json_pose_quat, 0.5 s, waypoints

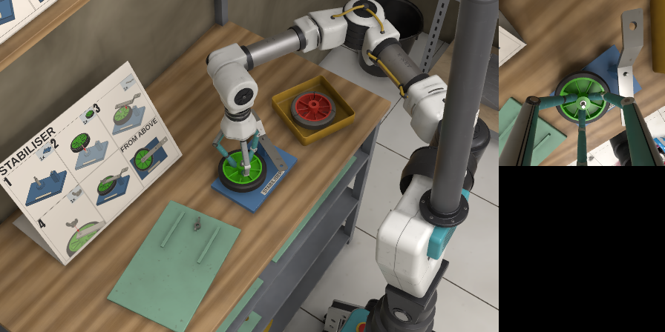R 520 -68 864, -3 0 -100, -94 -34 3, 25, tips 0 -17 198, 17 10 199, -17 10 200. Camera -55 761 2287, 32 -48 -82, -83 -55 0
{"arm": {"position": [0.520, -0.068, 0.864], "rotation": [0.009, 0.820, -0.572, -0.015], "gripper": 0.025, "thumb": [0.000, -0.017, 0.198], "index": [0.017, 0.010, 0.199], "middle": [-0.017, 0.010, 0.200]}}

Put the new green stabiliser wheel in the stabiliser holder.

{"arm": {"position": [0.513, -0.074, 0.889], "rotation": [-0.003, 0.832, -0.554, -0.001], "gripper": 0.067, "thumb": [0.000, -0.043, 0.200], "index": [0.037, 0.022, 0.199], "middle": [-0.035, 0.020, 0.200]}}
